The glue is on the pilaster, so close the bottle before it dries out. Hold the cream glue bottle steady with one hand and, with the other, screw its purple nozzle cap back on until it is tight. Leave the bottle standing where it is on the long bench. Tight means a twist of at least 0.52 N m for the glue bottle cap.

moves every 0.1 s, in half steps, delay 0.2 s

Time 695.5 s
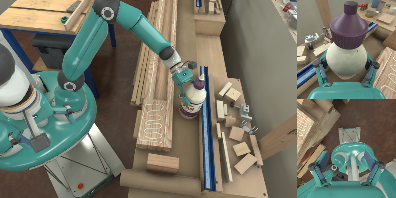C555 R443605298500600500421500438096e375570302 L555651357553543427419500441084e469580399

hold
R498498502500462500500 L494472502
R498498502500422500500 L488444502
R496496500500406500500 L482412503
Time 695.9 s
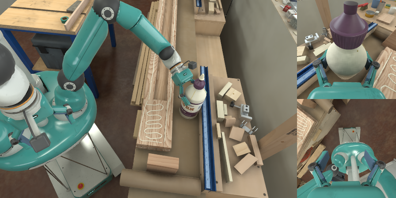C555 R443605298500600500421500438096e375570302 L555651357553543427419500441084e469580399

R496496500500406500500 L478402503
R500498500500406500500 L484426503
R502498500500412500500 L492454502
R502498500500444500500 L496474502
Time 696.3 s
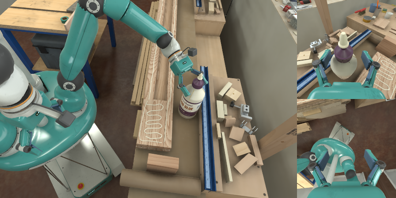C555 R442605298500600500472500404096e375570302 L552636358553543427419500441085e459574398

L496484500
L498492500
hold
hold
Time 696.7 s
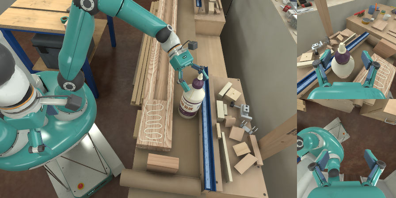C555 R443605298500600500514500401096e375570302 L551629358553543427419500441085e455572397

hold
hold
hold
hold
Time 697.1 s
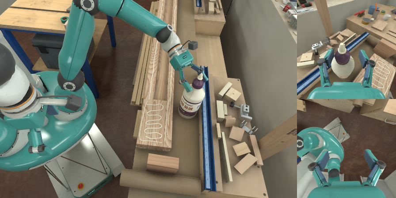C555 R443605298500600500514500401096e375570302 L551629358553543427419500441071e456572397

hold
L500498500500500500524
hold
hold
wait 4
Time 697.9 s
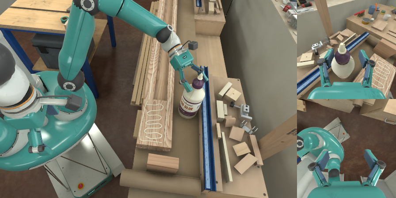C555 R443605298500600500514500401096e375570302 L551629358553543427419500441072e456572397

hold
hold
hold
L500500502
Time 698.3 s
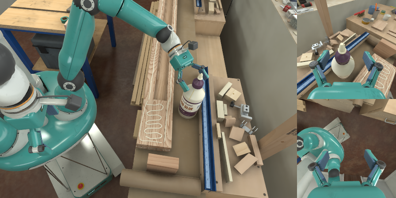C555 R443605298500600500514500401096e375570302 L551629358553543427419500441096e456572397

L510510502
L520524499
L518538499
L508548502
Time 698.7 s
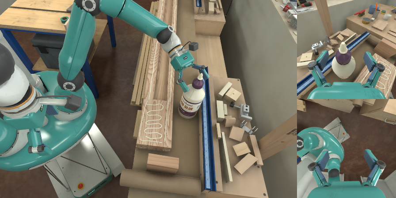C555 R443605298500600500514500401096e375570302 L552630358553543427419500441096e457572397

L500550502
L498548502
L500544500
L500538500
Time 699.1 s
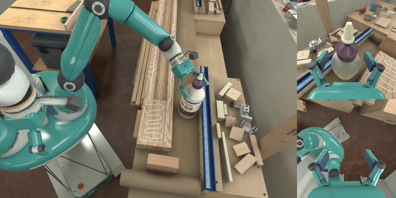C555 R443605298500600500514500401096e375570302 L554641358553543427419500441096e463576398

L500532500
L500526500
L498516502
L498504502
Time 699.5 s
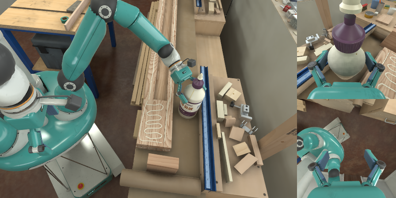C555 R443605298500600500514500401096e375570302 L554649358553543427419500441096e467578399

hold
L500496500500500500476
hold
L500498500
hold
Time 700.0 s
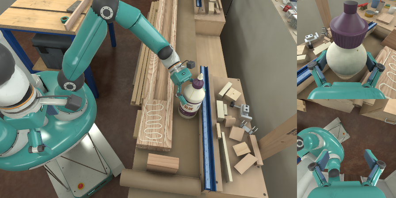C555 R443605298500600500514500401096e375570302 L554651358553543427419500441096e468579399

hold
hold
hold
hold
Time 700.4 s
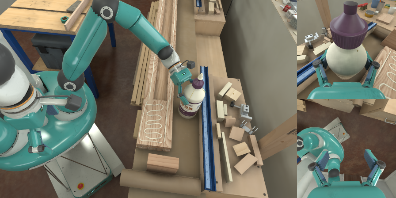C555 R443605298500600500514500401096e375570302 L554651358553543427419500441084e468579399

R500498500500468500500 L496474502
R500498500500434500500 L492446502
R498496500500422500500 L488412502
R494496500500422500500 L484400503
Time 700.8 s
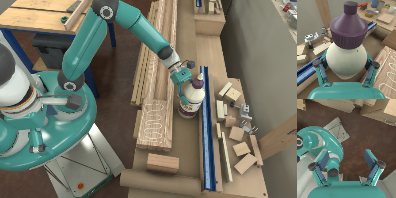C555 R443605298500600500516500401096e375570302 L554651358553543427419500441084e468579399

R496498502500422500500 L488416502
R500498502500426500500 L492444500
R502498502500454500500 L496468500
R500498500500482500500 L498482502
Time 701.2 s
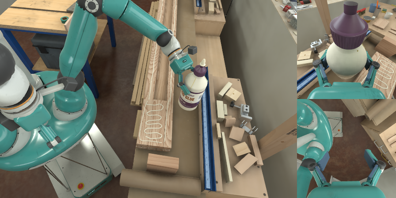C555 R442605298500600500572500431096e375570302 L551633358553543427419500441084e458573398

L498488502
hold
hold
hold
